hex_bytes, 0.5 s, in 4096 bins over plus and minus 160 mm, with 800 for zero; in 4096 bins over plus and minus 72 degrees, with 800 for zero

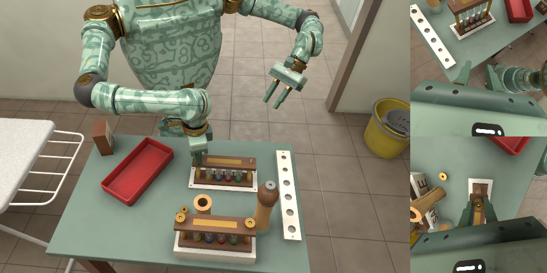R -43 675 521, 0 100 0, -19 0 98, 23. L 202 635 710, -50 77 -41, -63 0 77, 33. Base. Camera 808, -2 75 66, 100 3 0

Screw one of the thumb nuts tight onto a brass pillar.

8007FF802801803D62D19800800800800800800B2B800800800
